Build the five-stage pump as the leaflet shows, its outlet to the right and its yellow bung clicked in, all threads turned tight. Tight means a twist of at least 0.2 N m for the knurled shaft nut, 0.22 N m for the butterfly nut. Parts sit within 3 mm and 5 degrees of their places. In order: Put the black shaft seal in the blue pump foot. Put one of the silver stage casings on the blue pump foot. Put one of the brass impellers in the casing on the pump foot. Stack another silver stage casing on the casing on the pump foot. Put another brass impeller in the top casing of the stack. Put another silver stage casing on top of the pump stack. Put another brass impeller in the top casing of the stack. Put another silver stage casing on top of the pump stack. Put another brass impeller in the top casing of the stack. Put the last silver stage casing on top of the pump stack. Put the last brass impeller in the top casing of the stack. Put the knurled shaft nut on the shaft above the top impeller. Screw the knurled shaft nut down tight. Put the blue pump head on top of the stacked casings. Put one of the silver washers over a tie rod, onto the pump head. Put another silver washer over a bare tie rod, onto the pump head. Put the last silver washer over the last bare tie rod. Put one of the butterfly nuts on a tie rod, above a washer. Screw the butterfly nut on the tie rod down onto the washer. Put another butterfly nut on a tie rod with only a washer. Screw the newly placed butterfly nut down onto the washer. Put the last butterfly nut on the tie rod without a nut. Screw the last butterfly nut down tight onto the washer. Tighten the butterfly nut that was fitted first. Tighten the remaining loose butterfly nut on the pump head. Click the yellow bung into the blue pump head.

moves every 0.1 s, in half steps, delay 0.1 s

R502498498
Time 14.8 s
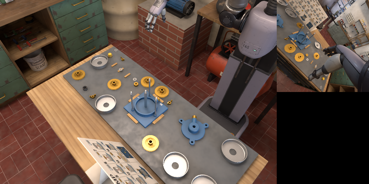C551 R519645461500600500430500428081t513490603i518589604m503590605r489590602e605583474

B504498499
B515492496
B529485493
B541478490
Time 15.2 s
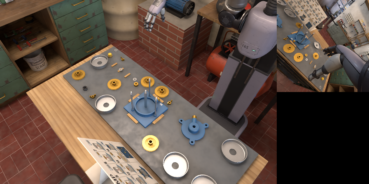C551 R517644462499600500430499429081t513490603i518589604m503590605r489590602e602583474

B548474488
B550473488
B545476489
B536480491
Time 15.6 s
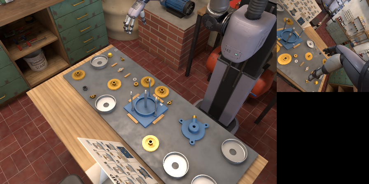C551 R492645459500600500427500431081t513490603i518589604m503590605r489590602e582583469

B524487493
hold
hold
hold
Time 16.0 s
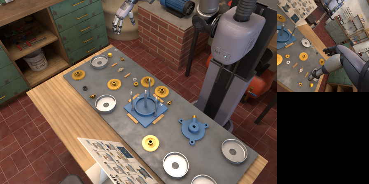C551 R483645459501600500426500432081t513490603i518589604m503590605r489590602e570583467

hold
hold
hold
hold
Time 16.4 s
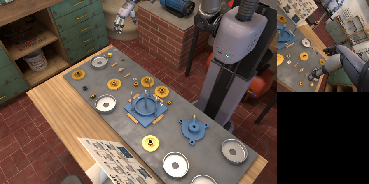C551 R484645459500600500426500432081t513490603i518589604m503590605r489590602e570583467

hold
hold
hold
hold
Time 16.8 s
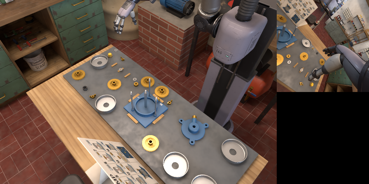C551 R484645459500600500426500432081t513490603i518589604m503590605r489590602e570583467

Rm500499500
Ri498500500m500484499r500491501
Ri496500500m500463488r500464495
Ri496500500m501453468r502446473
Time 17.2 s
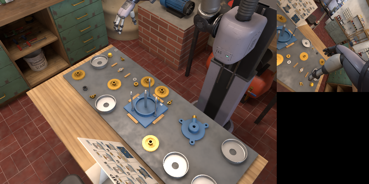C551 R484645459500600500426500432081t513490603i517589604m503580605r489584603e570583467

Ri497500500m502464463r502457456
Rm501484473r502480460
Rm501496488
Rm500499494
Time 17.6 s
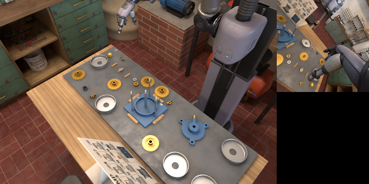C551 R484645459500600500426500432061t513489603i513589604m505537566r491534558e570583467

Rm500500496r500500498
R504500498
R506508494500498496500
R514520490502494488500e490500508
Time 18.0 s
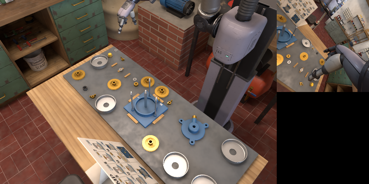C551 R484645459500600500426500432061t513489603i513589604m505537563r491534556e570583467

R522538484504490478500e480500516
R534552480506486470500e472502524
R546566476508482460500e462504532
R558574472510478454500e454506538
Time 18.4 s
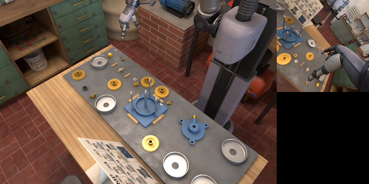C551 R488651457512599502431510429061t513489603i513589604m505537563r491534556e568583469

R568580470512472448500e444510546
R578578472516468446500e438514552
R584574476520464446500e432520560
R584564482524460448500e430526566
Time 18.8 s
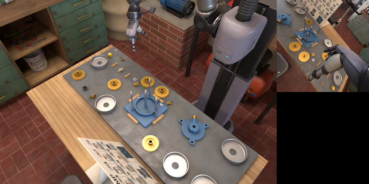C551 R501665452541590515451535420061t513489603i513589604m505537563r491534556e558585478

R580554488528456454500e426536570
R568542492530456464500e424544574
R550530498530456478500e426552578
R530520500528458494500e428560582
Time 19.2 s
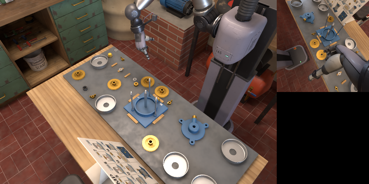C551 R513672452553575539481556419061t513489603i513589604m505537563r491534556e546591489

R506510500526464510500e432568582
R482502496520474526500e434578582
R458496492512490540500e440588582
R438492486502510550500e446598584
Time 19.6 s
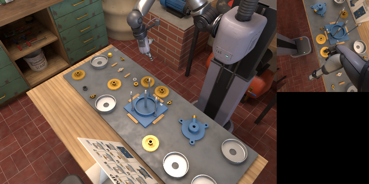C551 R513674452541572556490564424061t513489603i513589604m505537563r491534556e538599499

R424488480490534556500e452608582
R412486476476556558500e460616580
R406484474462574554500e470620576
R404480476450586548500e480622570
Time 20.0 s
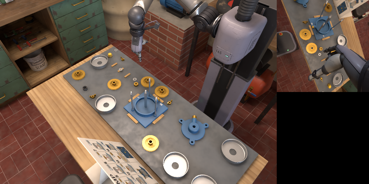C551 R500673449528585545459553426061t513489603i513589604m505537563r491534556e530615512

R406476484442592540500e492620566
R408472492436592532500e498616554
R412468504436588526500e506610548
R418466514438582522500
